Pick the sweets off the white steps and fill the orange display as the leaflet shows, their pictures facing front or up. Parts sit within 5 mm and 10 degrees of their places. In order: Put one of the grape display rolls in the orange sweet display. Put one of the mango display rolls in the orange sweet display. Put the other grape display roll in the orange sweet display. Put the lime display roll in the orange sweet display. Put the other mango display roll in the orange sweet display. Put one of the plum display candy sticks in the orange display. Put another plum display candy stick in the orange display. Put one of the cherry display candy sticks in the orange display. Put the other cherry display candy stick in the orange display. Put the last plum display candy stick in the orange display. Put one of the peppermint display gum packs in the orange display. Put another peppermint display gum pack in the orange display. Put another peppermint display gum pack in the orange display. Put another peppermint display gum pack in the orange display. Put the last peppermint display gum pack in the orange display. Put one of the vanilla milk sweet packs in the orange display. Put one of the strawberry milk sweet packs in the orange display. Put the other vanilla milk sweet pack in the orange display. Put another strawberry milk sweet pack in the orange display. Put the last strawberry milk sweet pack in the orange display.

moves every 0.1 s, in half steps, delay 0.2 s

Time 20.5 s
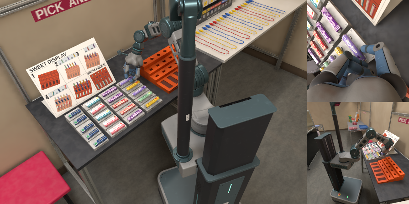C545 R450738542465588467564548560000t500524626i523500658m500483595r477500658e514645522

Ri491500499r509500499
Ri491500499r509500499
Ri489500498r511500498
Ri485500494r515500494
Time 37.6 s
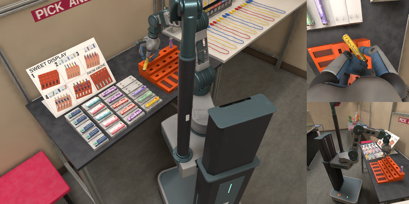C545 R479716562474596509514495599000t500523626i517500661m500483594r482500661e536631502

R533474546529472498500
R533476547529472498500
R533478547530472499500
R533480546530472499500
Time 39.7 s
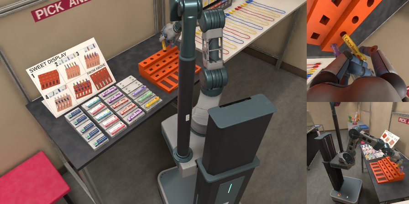C545 R504710601451571551452429552000t500523626i517500661m500482594r482500661e556633508

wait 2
R501502498503502499500
R501506496504506500500
R501506496504506500500
R501506496504506500500
R501508498
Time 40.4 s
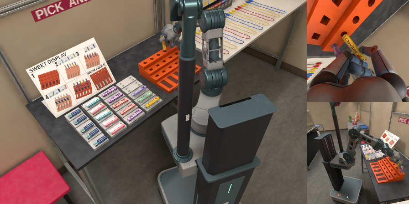C545 R504711601452570553452429551000t500523626i517500661m500482594r482500661e556633507

R498508499
hold
R499502502
R499502502503500503500
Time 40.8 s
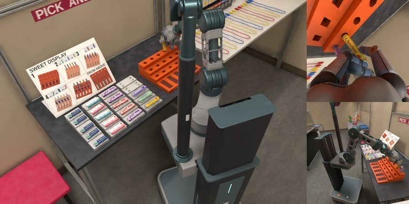C545 R504712601453569555454428551000t500523626i517500661m500482594r482500661e555632506

R501504498508500507500
R508508490515500512500
R514508486519500518500
R517512483522500522500
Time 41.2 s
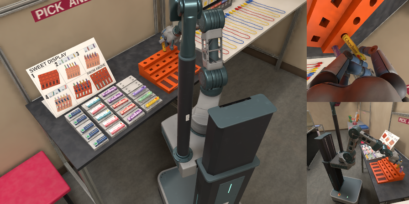C545 R504713601452567557455425550000t500523626i517500661m500482594r482500661e556633507

R516516483522500520500
R510520487515500512500
R505522493
R501522498
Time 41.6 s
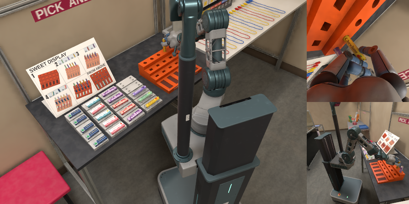C545 R507715598444551565466414538000t500523626i517500661m500482594r482500661e560633507

R500520500
R500512500
hold
hold
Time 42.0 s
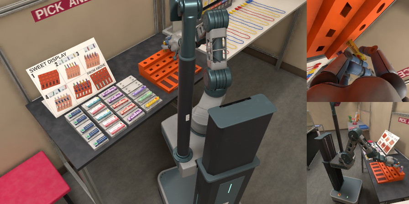C545 R508719598443548567468412536000t500523626i517500661m500482594r482500661e561635511

hold
Ri508500500r496500500
Rr494500500
Rr493500500
Ri506500500r495500500
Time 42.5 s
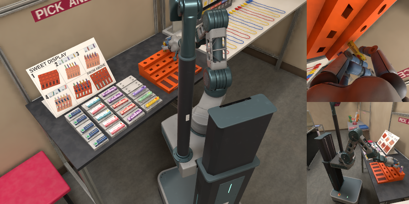C545 R508720598443548566468412536000t500523626i518500661m500482594r482500661e561635511

Ri501500498r498500498
hold
Ri499500498r500500498
Ri499500498r500500498
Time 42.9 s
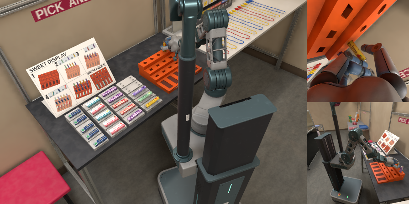C545 R508720598443548566468412536000t500523626i525500660m500482594r476500661e561635511

hold
Ri500500499
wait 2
R511492487497500501500
R519484475495504502500
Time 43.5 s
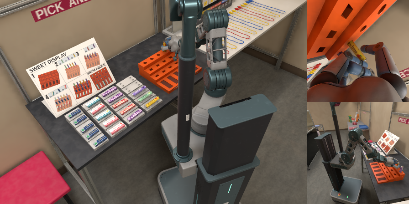C545 R508720598443548566468412536000t500523626i524500658m500482594r476500658e561635511

R515482463487510501500
R500488457476516501500
R484496455471520502500
R475502454470522501500
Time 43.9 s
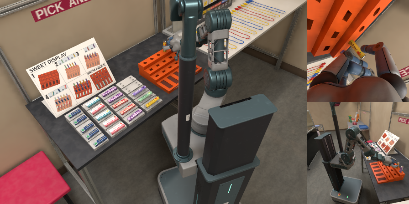C545 R510717592445552566470415543000t500523626i524500658m500482594r476500658e562633505

R471504454468522500500
R471506454468522500500
R471506454467522502500
R470506456467524502500
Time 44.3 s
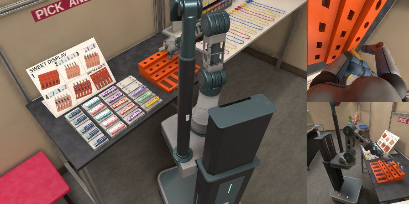C545 R506718582454565560479426564000t500523626i524500658m500482594r476500658e557629493

R468506455468524500500
R469506453468522500500
R469504453468522500500
R471506454467522502500e487500499
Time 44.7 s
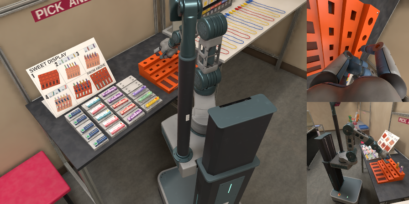C545 R500720572463578551492443582000t500523626i524500658m500482594r476500658e553629487

R470506456467522502500
R470506456468522500500
R470506456470522501500
R469508453469522503500
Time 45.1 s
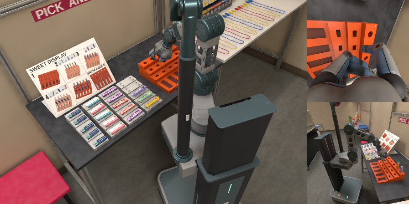C545 R494721562469588537507463593000t500523626i524500658m500482594r476500658e550629485

R471506454467520502500
R472508457467520502500
R470508456469522503500
R470508456469522503500
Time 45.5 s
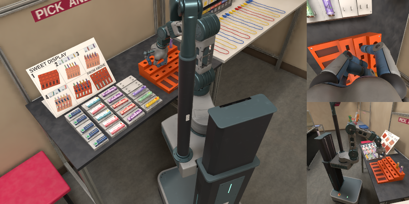C545 R488722552472594521522485596000t500523626i524500658m500482594r476500658e545629487

R471506454467522502500
R473508455467522502500
R473508455467520502500
R473508455469520503500
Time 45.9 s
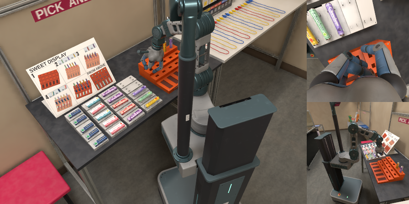C545 R482724542473596504538507592000t500523626i524500658m500482594r476500658e540629490

R470508456469522503500
R472508457467522502500
R472508457467522502500
R472508457469522503500
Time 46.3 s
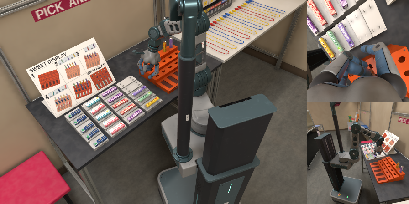C545 R476726532471595486552527581000t500523626i524500658m500482594r476500658e536629494

R477514461471520503500
R482520469475516503500
R491524484482510502500
R496524494491506501500
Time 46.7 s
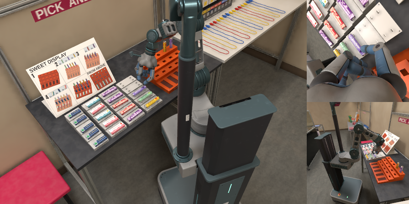C545 R471728523467590471562544565000t500523626i524500658m500482594r476500658e531631499

R501518498
R500510500
hold
hold
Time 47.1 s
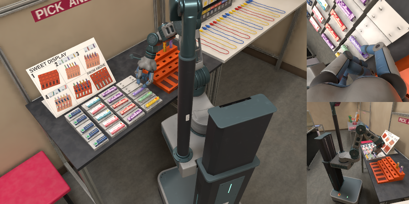C545 R470732522466588467565548560000t500523626i524500658m500482594r476500658e529632504

hold
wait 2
R500520500499500502500
R497538501501500503500
R497544501
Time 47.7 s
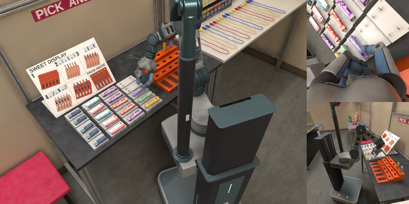C545 R470732522465588467564548560000t500523626i524500658m500482594r476500658e529632504

R500538500
R500522500
R500508500
hold
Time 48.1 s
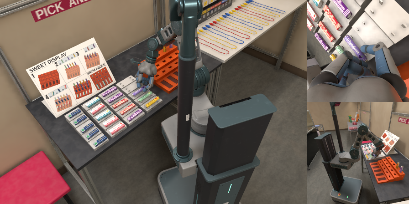C545 R469740522465588467564548560000t500523626i524500658m500482594r476500658e526634508

hold
hold
Ri492500500r508500500
hold
Ri492500500r508500500
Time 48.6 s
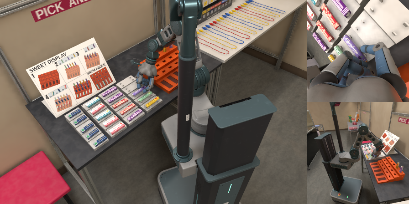C545 R469741522464588468564548560000t500523626i524500658m500482594r476500658e526634508

Ri492500500r507500499
Ri492500500r508500500
hold
R500502500i491500498r509500499
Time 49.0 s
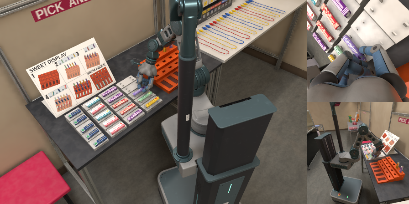C545 R469741522464588468564548560000t500523626i518500659m500482594r482500659e526634508

Ri487500495r513500495
Ri485500494r518500491
Rr517500492
hold
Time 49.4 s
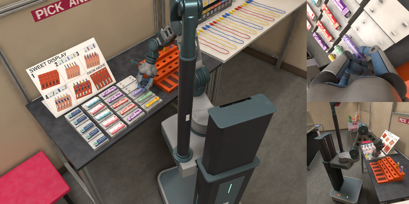C545 R470741522464588468564548560000t500523626i518500661m500482594r483500661e526634508

hold
R498488499
R498470499
R500454500
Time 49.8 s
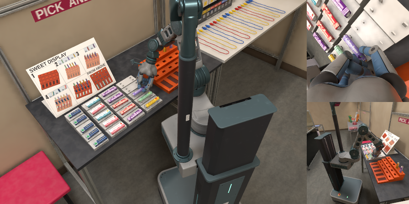C545 R470741522464588468564548560000t500523626i518500661m500482594r484500661e526634508

R502450501
R502466501
hold
hold
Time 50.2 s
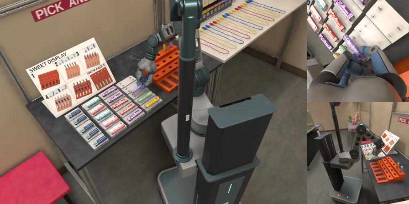C545 R470733522464588468564548560000t500523626i519500662m500482594r485500660e529632504

hold
R500492504504494501500
R503484510508490501500
R504478517517484500500
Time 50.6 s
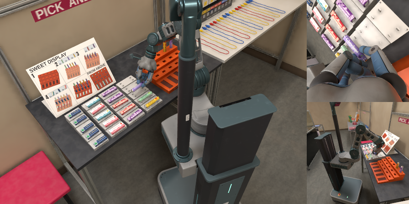C545 R470731522465588468564548560000t500523626i519500662m500482594r485500660e529632503

R506476524522480500500
R507472531525476501500
R508472533527474502500
R510474534528474500500
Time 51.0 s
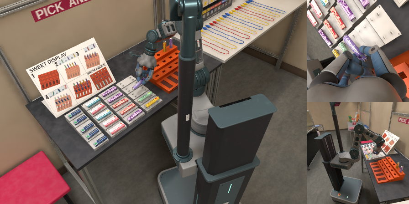C545 R470727526467591473557542571000t500523626i519500662m500482594r485500660e531631500

R510476534528474500500
R509476536528474500500
R511478537528472500500
R510480539528472500500
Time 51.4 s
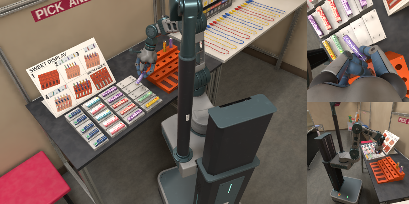C545 R472722533470594486541527587000t500523626i519500662m500482594r485500660e534630495

R510482539528474500500
R510482539528474500500
R510484539528474500500
R510486539530474501500
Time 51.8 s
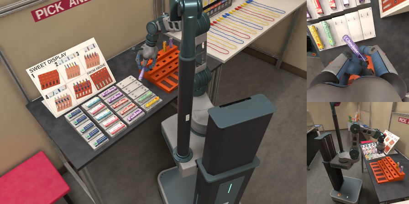C545 R474718541471596499523508597000t500523626i519500662m500482594r485500660e537629492

R512488539528474500500
R512488539527474502500
R512490541527474502500
R513490542530474501500
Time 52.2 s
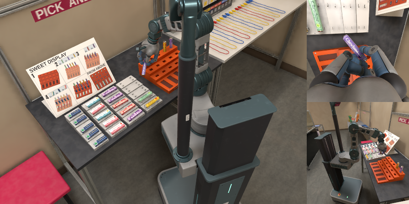C545 R477715550469594512504489599000t500523626i519500662m500482594r485500660e540629490

R512490541530474501500
R512490539528474500500
R512488539527474502500
R512488541527474502500
